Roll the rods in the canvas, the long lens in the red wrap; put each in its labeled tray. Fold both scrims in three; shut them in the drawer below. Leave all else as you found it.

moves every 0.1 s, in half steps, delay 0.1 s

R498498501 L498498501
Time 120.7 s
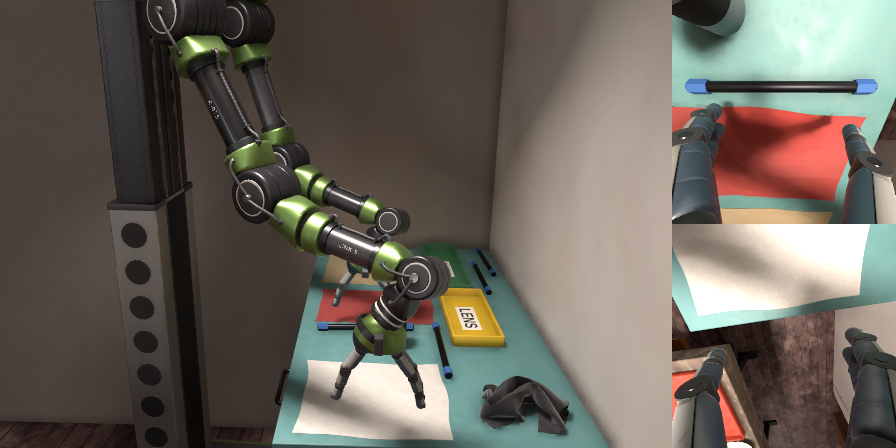C517 R518645471500600500599500489126t500425646i512574647m488574647e467563515 L518658597500600500401500511126t500575645i512426647m488426647e466571636

E510499
E534493
E569484
E601474
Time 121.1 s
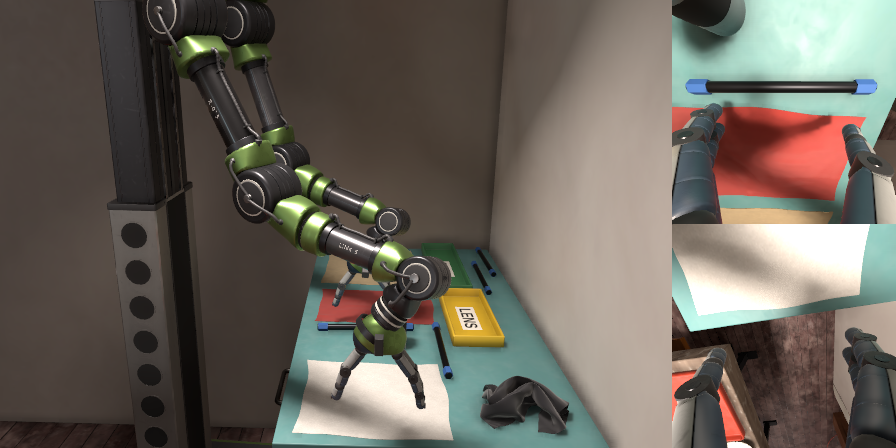C517 R518645471500600500599500489126t500425646i512574647m488574647e467563515 L518658597500600500401500511126t500575645i512426647m488426647e466571636

E623468
E628467
E615471
E586478
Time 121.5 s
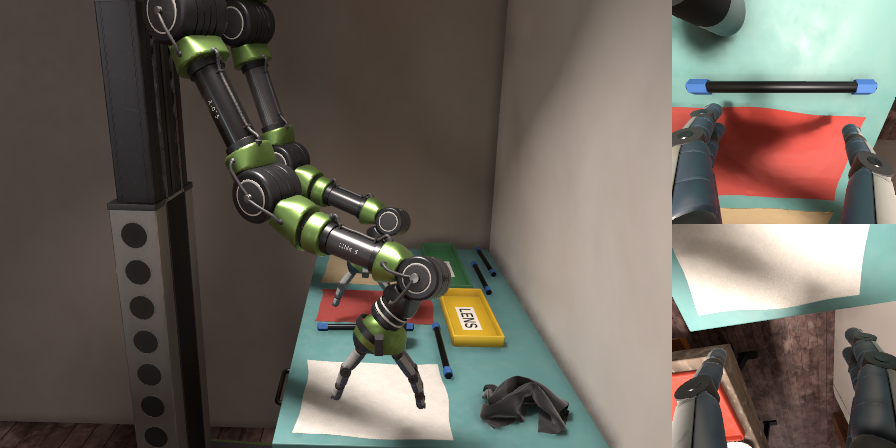C517 R518645471500600500599500489126t500425646i512574647m488574647e467563515 L518658597500600500401500511126t500575645i512426647m488426647e466571636

hold
hold
hold
hold
